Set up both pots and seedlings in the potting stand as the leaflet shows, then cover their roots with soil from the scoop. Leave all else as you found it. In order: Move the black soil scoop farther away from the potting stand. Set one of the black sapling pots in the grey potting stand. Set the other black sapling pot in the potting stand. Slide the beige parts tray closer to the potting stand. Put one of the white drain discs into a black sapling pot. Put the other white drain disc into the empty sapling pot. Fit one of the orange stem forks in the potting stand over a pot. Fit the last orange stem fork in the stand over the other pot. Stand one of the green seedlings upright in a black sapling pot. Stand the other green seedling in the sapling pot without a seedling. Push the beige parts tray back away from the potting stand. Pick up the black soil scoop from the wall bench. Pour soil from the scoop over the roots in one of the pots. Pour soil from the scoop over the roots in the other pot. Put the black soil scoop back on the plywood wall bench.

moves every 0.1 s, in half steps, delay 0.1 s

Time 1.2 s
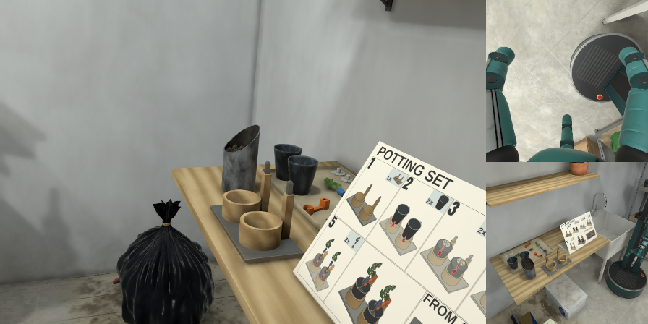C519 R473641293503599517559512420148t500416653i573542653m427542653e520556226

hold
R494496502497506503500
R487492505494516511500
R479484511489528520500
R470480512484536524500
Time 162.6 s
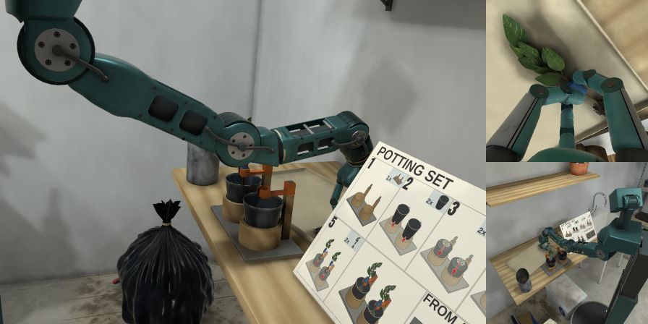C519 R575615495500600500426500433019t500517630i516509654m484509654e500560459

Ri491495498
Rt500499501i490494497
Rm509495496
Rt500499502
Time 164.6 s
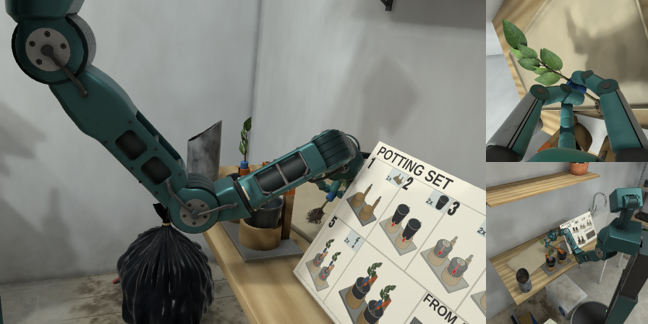C519 R561592494517576562456563436017t500517630i514508656m485508655e484586439

R430436488537482468500
R421436487535482469500
R414442485532482467500
R411446484532484467500
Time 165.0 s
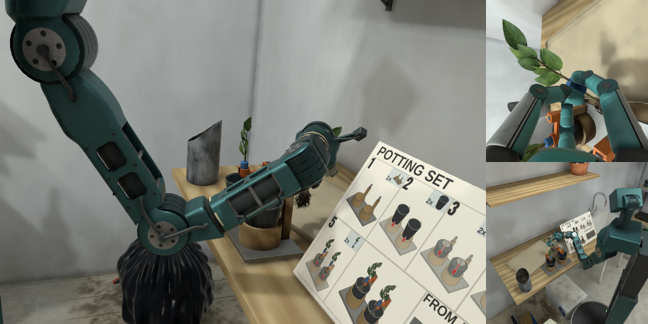C519 R547578491524552582481586452017t500517630i514508656m485508655e472594433

R409452479532486467500
R408456471532488467500
R410460459533496469500
R416464448536504472500
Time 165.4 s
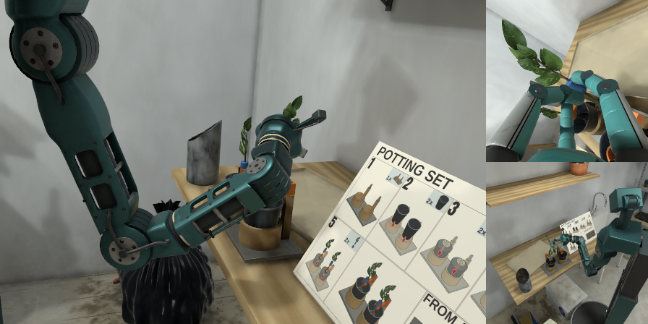C519 R527566487525525593508596472017t500517630i514508655m485508655e456601430

R426470435537514474500
R437476426538522478500
R450482421538528482500
R463486420535534486500
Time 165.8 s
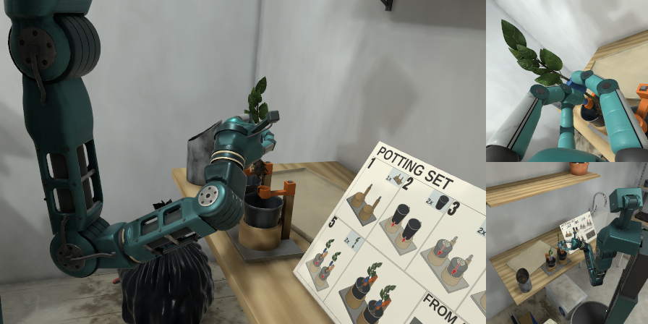C519 R511558473537494593526596496017t500517630i514508655m485508655e435605431

R472490421530536490500
R479498428527536493500
R489514453520526496500
R500528478513516499500
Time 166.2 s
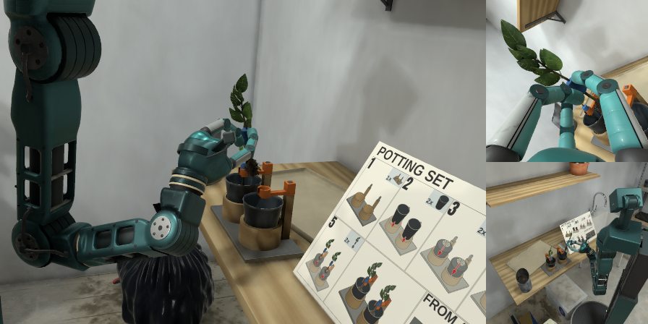C519 R504555456557470577536593510017t500517630i514508655m485508655e417604436

R504524494
hold
hold
hold
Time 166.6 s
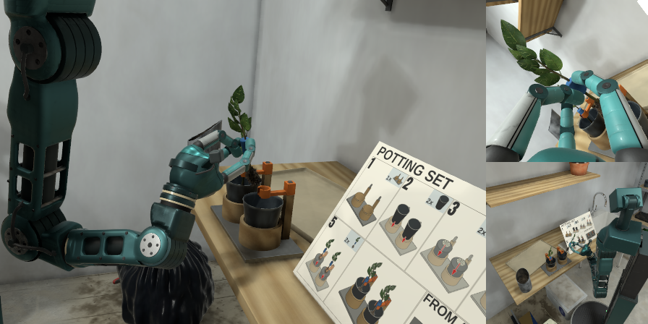C519 R504559453562466571537592512017t500517630i514508655m485508655e413603438

R506518504
R510538509
R512546513498498501500
R512544513
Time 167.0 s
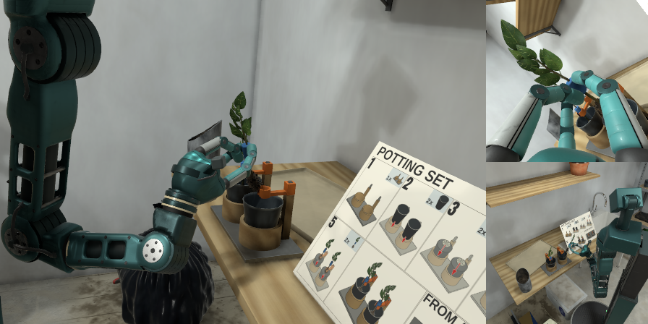C519 R505562454562466571537592512017t500517630i514508655m485508655e413603437

R511540511496498502500
R511538511
R511536511
R510534513496500502500
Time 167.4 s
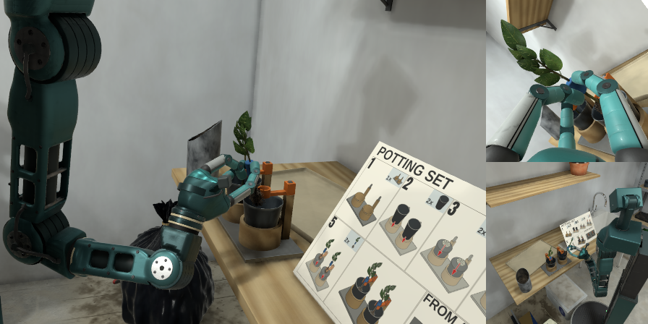C519 R507572456561467572536593511017t500517630i514508655m485508655e415604436

R508524514493500503500
R506514515489500505500
R503506514485502506500
R502500514485502506500
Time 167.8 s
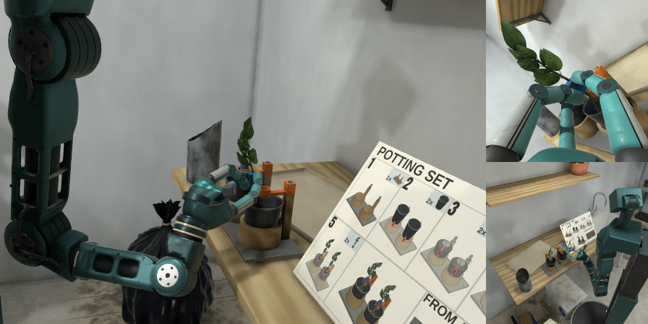C519 R509577460562472573535594507017t500517630i514508655m485508655e416604435

R500500515487500505500
R500500515487500505500
R502500514486500503500
R503500512488502503500
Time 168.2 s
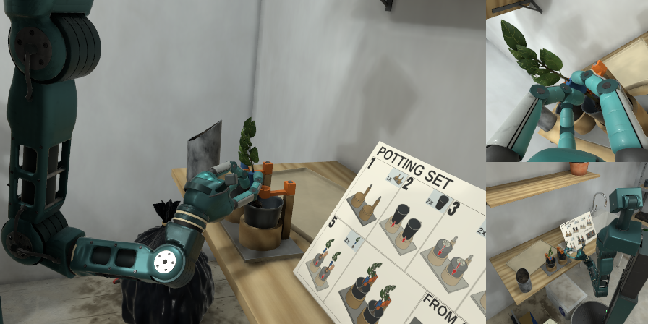C519 R509578463563482575531595497017t500517630i514508655m485508655e414604436

R501498508493502503500
hold
R500500500
hold
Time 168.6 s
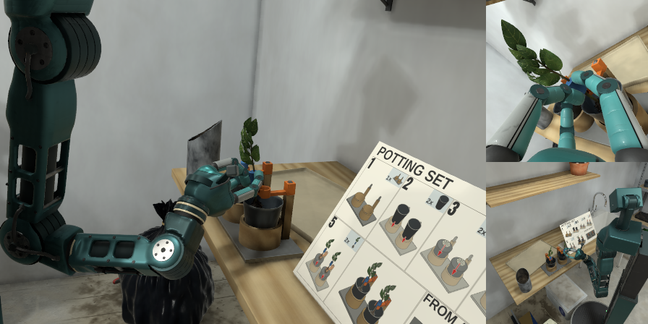C519 R510578465565488575529595491017t500517630i514508655m485508655e414603436

hold
R501500502502500499500
R503500503503502501500
R509500505500502504500
R513498505499500507500
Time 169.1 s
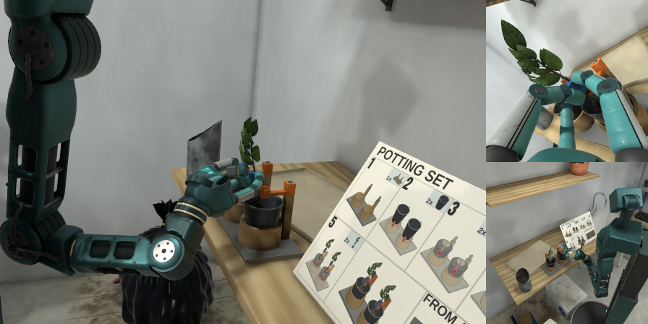C519 R510578465565487575528596491017t500517630i514508655m485508655e413603435

R517498504497500510500
R517498504496500510500
R516498507496500510500
R515498505497500508500
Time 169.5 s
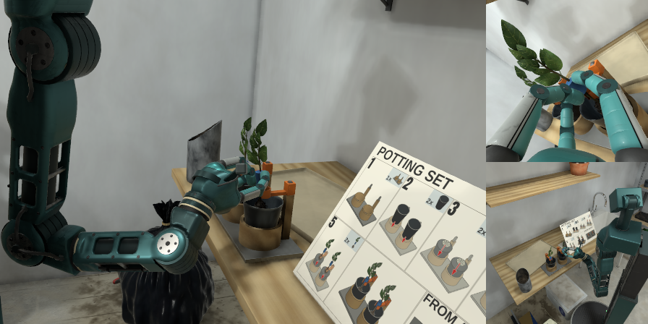C519 R513578466566493575522597489017t500517630i514508655m485508655e415604435

R512500504498500505500
R508504503498500505500
R503512503
R500516500
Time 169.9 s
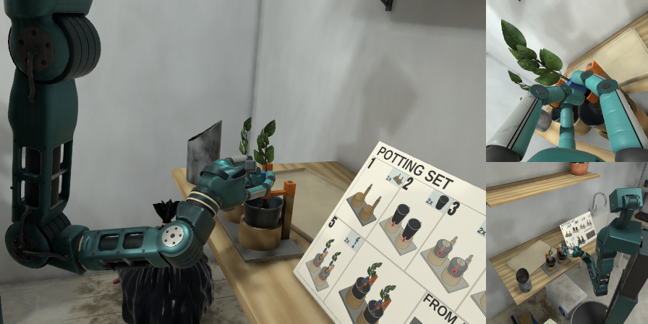C519 R516578467566498575517598487017t500517630i514508655m485508655e417604434

R500518500501500502500
R500518500499502503500
R500512500499500503500
hold
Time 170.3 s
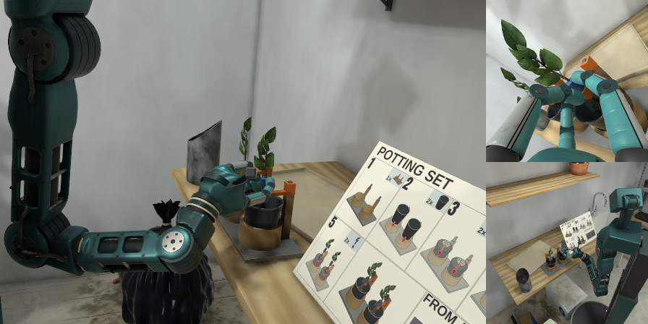C519 R516582467566499575516598487017t500517630i514508655m485508655e416604434

hold
hold
Rt500501498i507504500m493504500
Rt500500497i506504499m494504499
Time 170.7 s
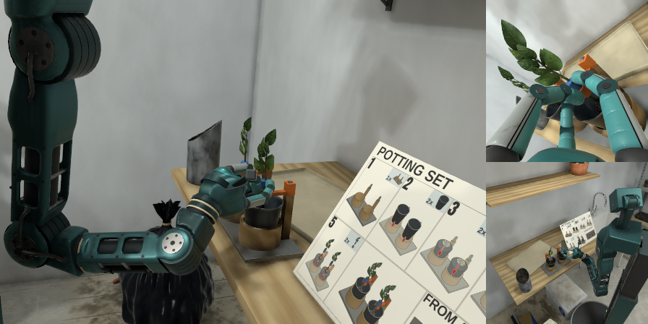C519 R516582467566500575515598487017t500517630i514508655m485508655e416604434

Ri506504499m494504499
Rt500500498i505503500m495503500
Rt500501497i502501499m498501499
hold
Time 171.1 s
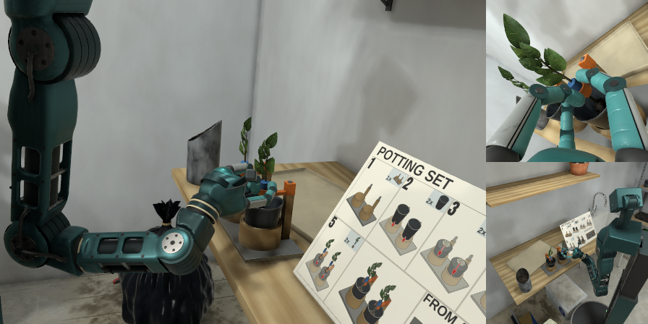C519 R516582467566500575515598487027t500517627i521512655m479512654e416604434

hold
Ri501500499
Rt500500501
hold
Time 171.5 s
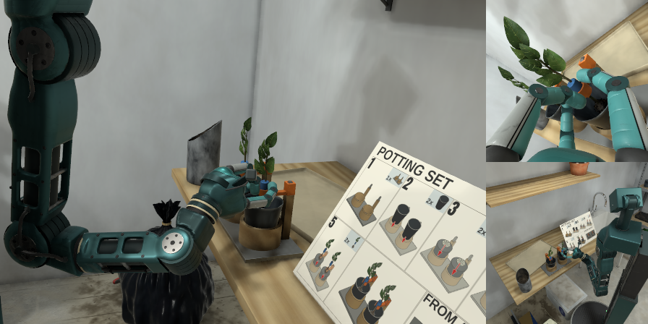C519 R516582467566500575515598487029t500518624i521512653m478513653e416604434

Rt500500502
hold
R497498497t500485516i494497500m506497500
R482492483t500459526i499499499m501499499
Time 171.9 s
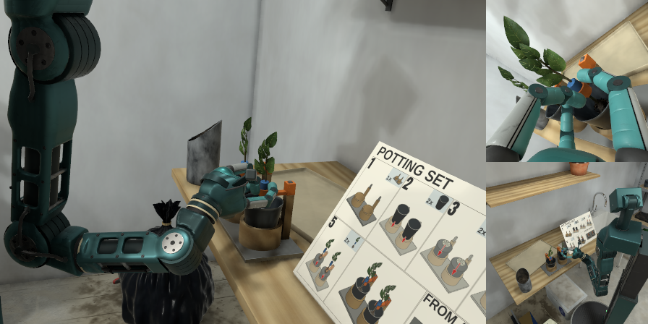C519 R516582467566500575515598487029t500518626i522513653m478513653e416604434

R469482472497496499500t500464521i501501499m499501499
R460470482491486495500t500474511
R458462502483474494500t500490503i502501500m498501500
R458464519474466495500t500495501
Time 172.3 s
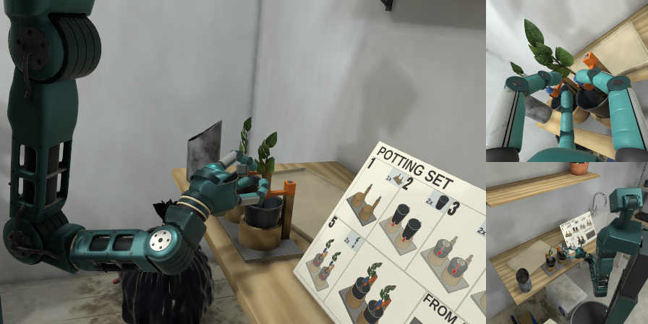C519 R510579463562501578517597485029t500480651i521512652m479512652e415604436

R462472529467464498500
R465484530462464503500
R466494527459468506500
R470502521457472511500
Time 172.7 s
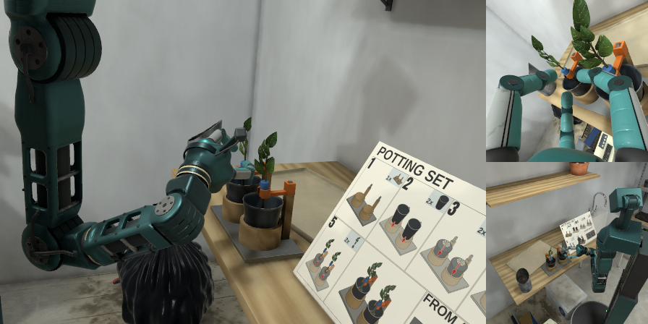C519 R501573469541520589524592468033t500475652i522513652m478513652e426605433

R476506516456476514500
R482508514456480518500
R487506516454486521500
R494502526454490525500
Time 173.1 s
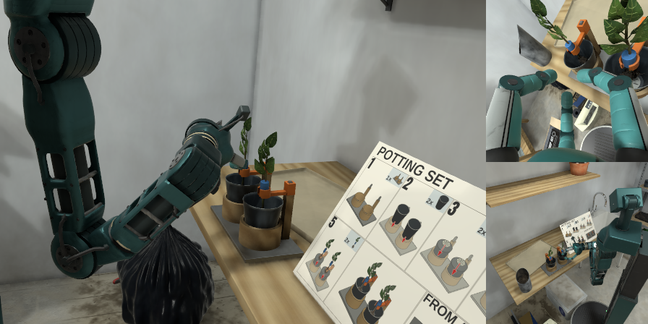C519 R495575473521552583523579444033t500475652i522513652m478513652e441604428

R495496541457492528500
R489488569465494530500
R482482594470496527500
R474484606476496521500
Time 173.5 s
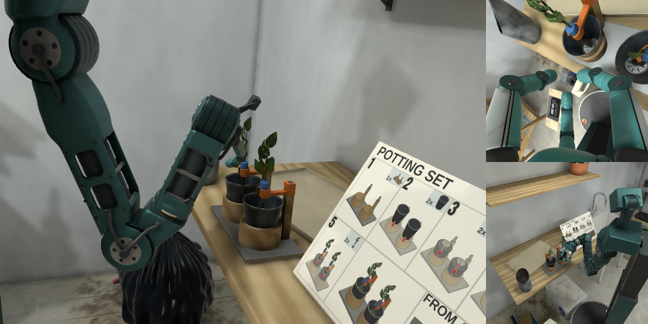C519 R493575481503578563513562422033t500475652i522513652m478513652e462599432

R467492609482494514500
R464506608485494506500
R465520605487492499500
R474538599483492485500
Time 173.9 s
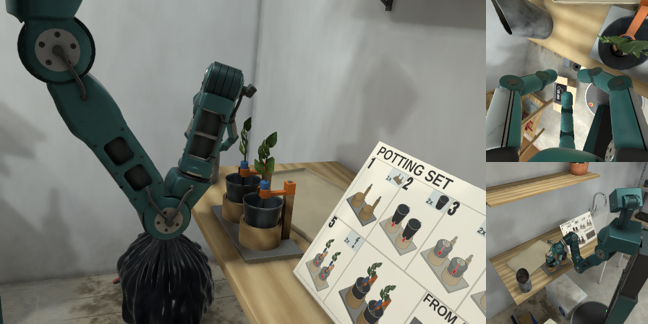C519 R487574504491587549510550414033t500475652i522513652m478513652e469593450

R488554591479492474500
R511560573475492465500
R531560554472490457500
R545554536473490455500
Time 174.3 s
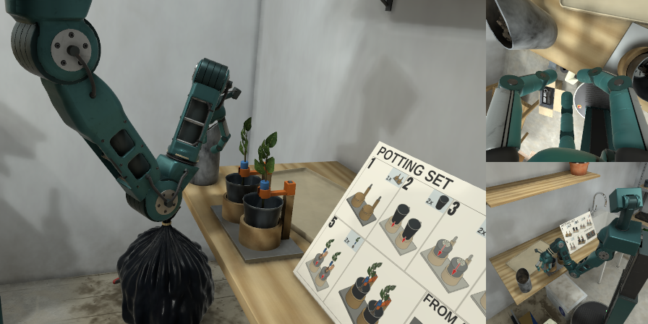C519 R485584523503594533521532408033t500475652i522513652m478513652e462592463

R553548524471490456500
R556538516469488456500
R557532511470486458500
R552528507471486462500
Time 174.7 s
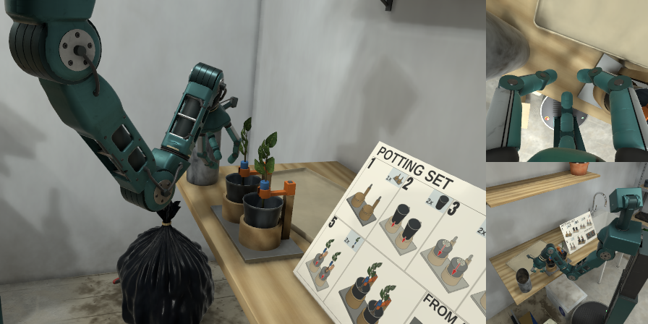C519 R496594529531594513534502406033t500475652i522513652m478513652e458590470

R547528504474486468500
R536536503480490478500
R520542502489494489500
R509528501
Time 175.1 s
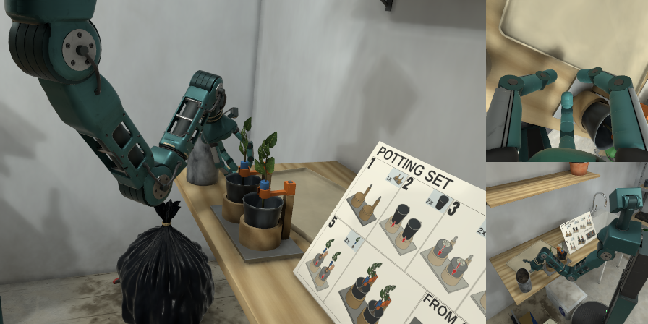C519 R506600530551586500540476412033t500475652i522513652m478513652e457590473

R502510499
hold
hold
R503522501499500498500
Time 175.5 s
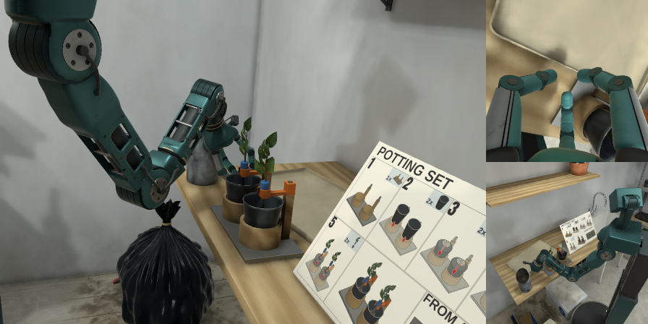C519 R507604530553585499541474413033t500475652i522513652m478513652e456591471

R508542503
R508548503
R509540505
R513528510
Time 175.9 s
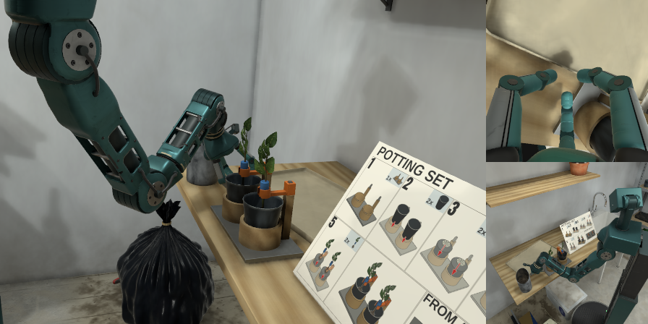C519 R508611530553585498540473413033t500475652i522513652m478513652e454592469

R518518517
R522508523
R526500526
R528498527
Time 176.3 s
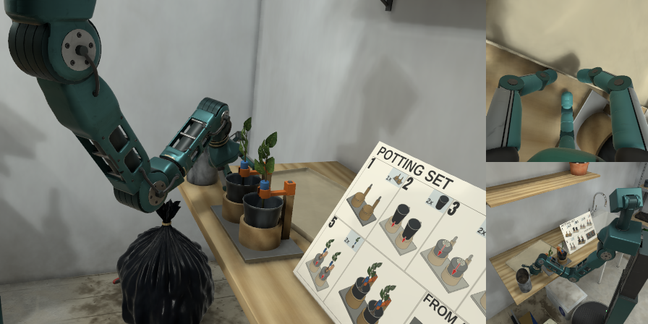C519 R512615534553585498540473413033t500475652i522513652m478513652e456591470

R528498527
R528500525t500499501
R528500525
R528500525
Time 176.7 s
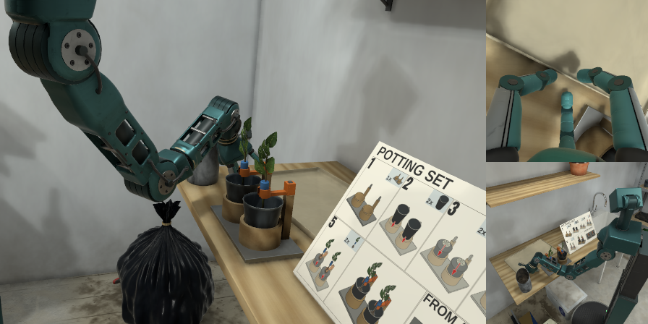C519 R518615539553585498540473413033t500475652i522513652m478513652e460587475

R528500525
R526500526
R527500528
R528498527
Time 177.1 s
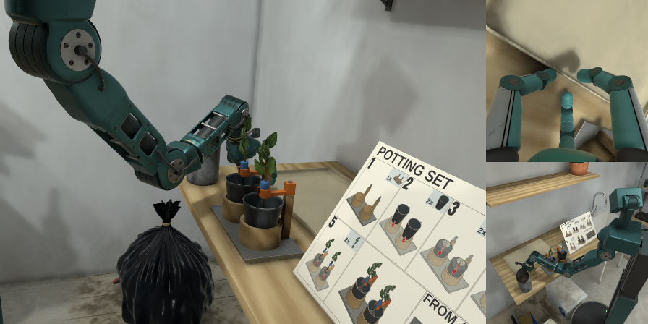C519 R524615545553585498540473413034t500475653i522513652m478513652e464582479

R524498522
R511494511
R497490497
R493492494
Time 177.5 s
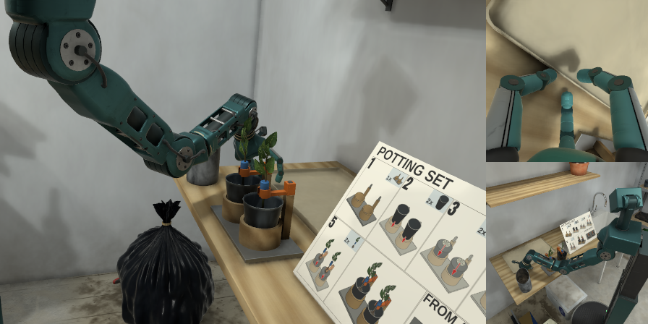C519 R529615549553585498540473413034t500474653i522513652m478513652e467577483

hold
R497500499
hold
hold
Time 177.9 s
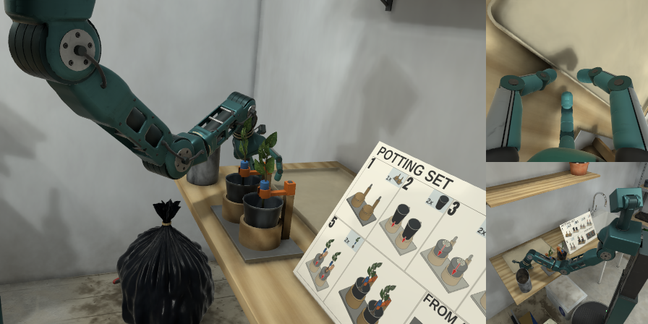C519 R528613549553585499541473413034t500474653i522513652m478513652e467578482

R485496485t500498499i502501500m497501500
R471490466t500492499i507504500m493504500
R464488459t500487499i512507500m488507500
R462488459502500499500t500483500i515509500m485508500
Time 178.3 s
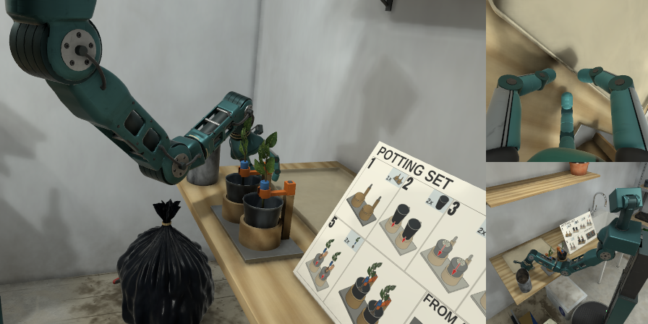C519 R525613545553585499541473413039t500472652i524514652m476514652e465581480

R460490460504498498500t500483500i516509500m484509500
R459488463507498497500t500483500i516509500m484509500
R458484465514496492500t500483500i516509500m484509500
R457480468520494490500t500482500i516509500m484509500
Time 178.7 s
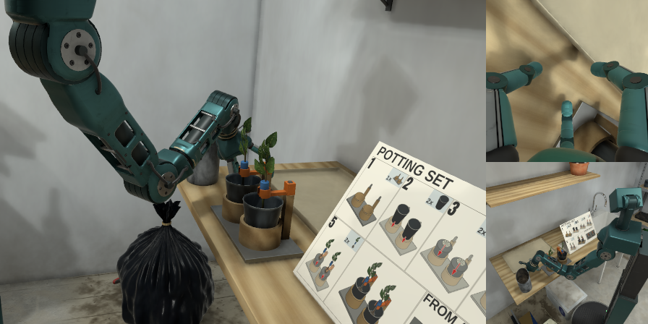C519 R516610537555584503541476412081t500451652i542524652m458524652e459589472

R456478471524494486500t500483500i516509500m484509500
R457474474526494485500t500482500i516509500m484509500
R456474477526492485500t500483501i516509500m484509500
R457474479528490484500t500491501
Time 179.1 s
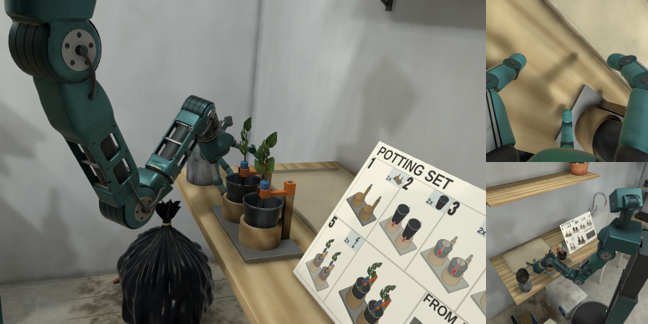C519 R507605531562576520544487411127t500428652i562536653m438536653e449598460

R454476478527488482500t500495500
R453480480525488481500t500496499
R452486487525486481500t500497499
R448490495522484480500t500499500
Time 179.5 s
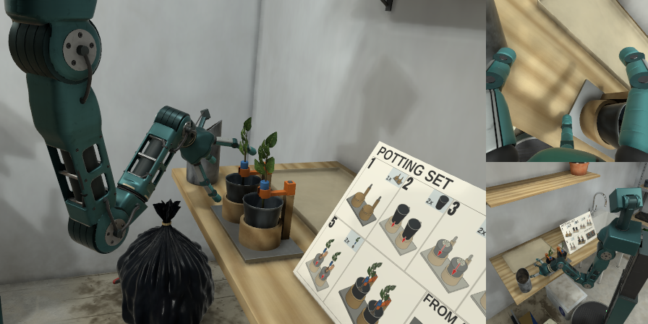C519 R497599527568562539550499414148t500416653i573542653m427542653e438604445

R446492505521484478500
R447492513519484477500
R447488519519482477500
R447484524519482477500
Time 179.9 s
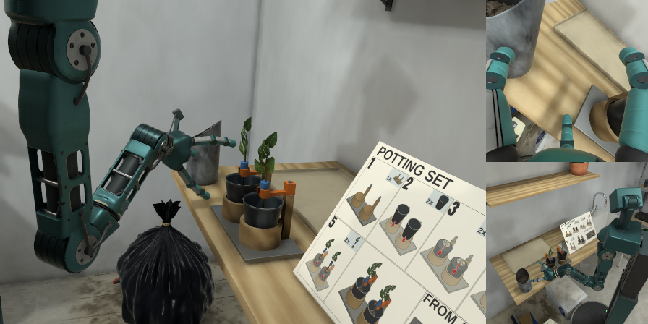C519 R485596528571543556561503420148t500416653i573542653m427542653e430605431

R449482523521484476500
R451480522521486476500
R453482522519486477500
R461488520517488478500
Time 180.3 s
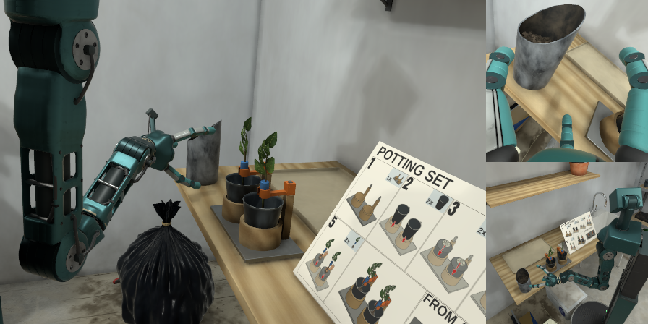C519 R474592534569521569570503429148t500415653i573542653m427542653e427605423

R484502524511494485500
R506514526505498491500
R511510517
hold
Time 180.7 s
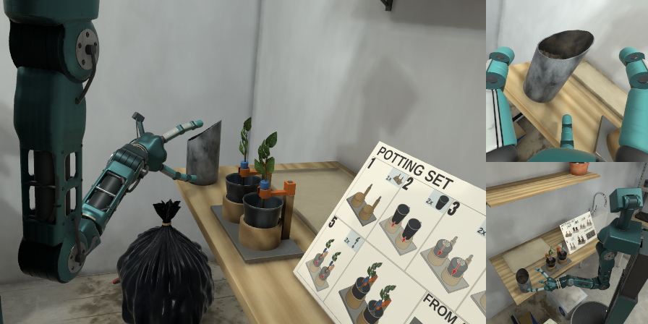C519 R470591539567507573574500432148t500415653i573542653m427542653e428605423

R500500500
hold
R501502502500498500500t500503500i498499500m502499500
R509506511504494498500t500505500i496498500m504498500
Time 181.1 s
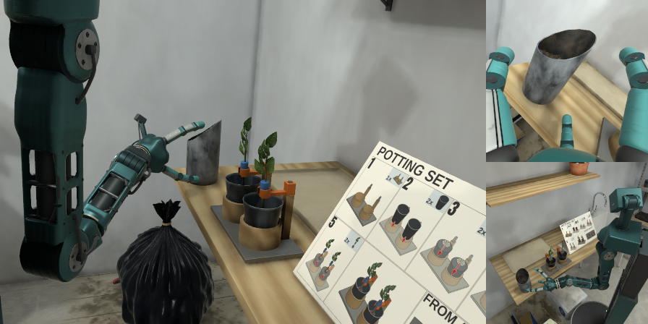C519 R471591539567507574574500432148t500415653i573542653m427542653e428605424

R521512520505492496500
R527514524507490495500t500504500i497498500m503498500
R528514525509488494500t500501501i497498501m503498501
R531514528509488494500t500509502i487493503m513493503
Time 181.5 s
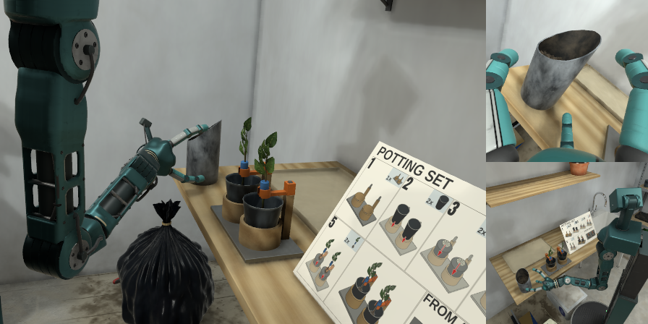C519 R474594543563503577577500437141t500421653i568539653m432539653e428605427

R533516532508486493500t500501500i501500500m499500500
R534518536507482495500t500505500i493496501m507496501
R534516536507480495500t500496498i505503498m495503498
R531512535503480497500t500501500i497498500m503499500
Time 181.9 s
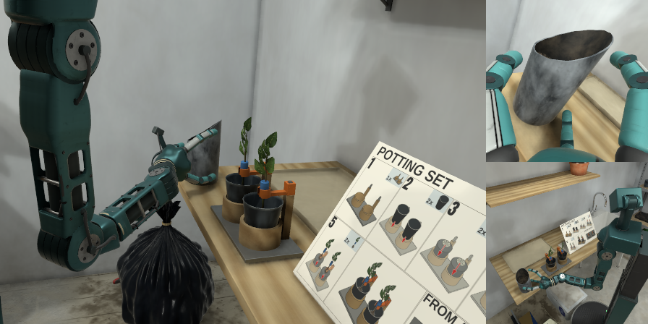C519 R481597550554495584584500446130t500425654i563536654m437536654e432605435

R524510533502482499500t500497499i505503498m495503498
R515506520
R505502507
hold
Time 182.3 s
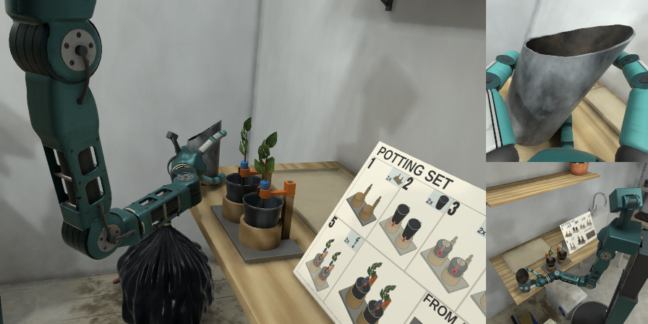C519 R486599557544492590590500456134t500424653i565537653m435537653e438604443

hold
hold
Rt500504500i498499500m502499500
Rt500510500i493496500m507496500
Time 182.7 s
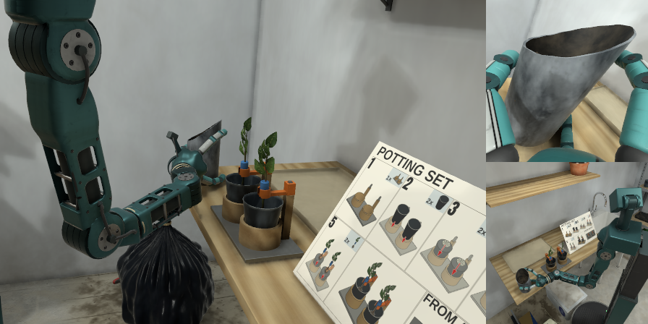C519 R486599557544493589590500456137t500423653i566538653m434538653e438604443

Rt500512500i490494500m510494500
Rt500502500i490494500m510494500
Rt500498500i498499500m502499500
Rt500510501i485491501m514492501
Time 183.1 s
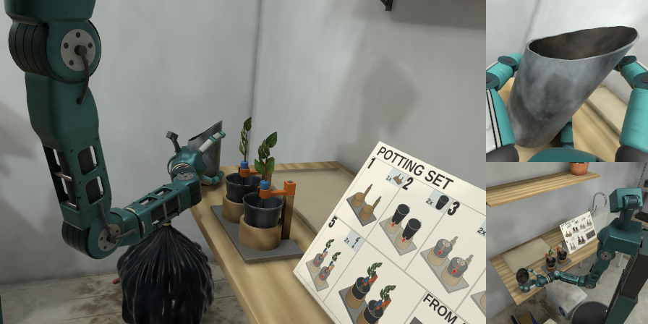C519 R486599557544493589590500456118t500430653i558533652m443533652e438604443

Rt500524501i472484499m527484499
Rt500531499i465480495m534480495
Rt500533499i466481494m532481494
Rt500535498i469482493m530483493
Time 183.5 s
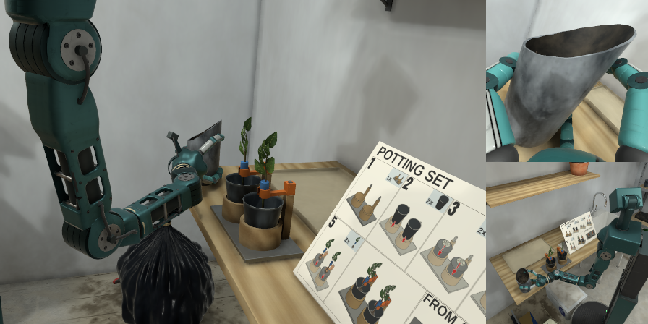C519 R486599556544493589590500456104t500428652i547527653m454527653e438604443

Rt500534499i476486495m523487495
Rt500529500i483490497m516491497
Rt500525501i488493498m511494498
Rt500522502i491495499m508496499
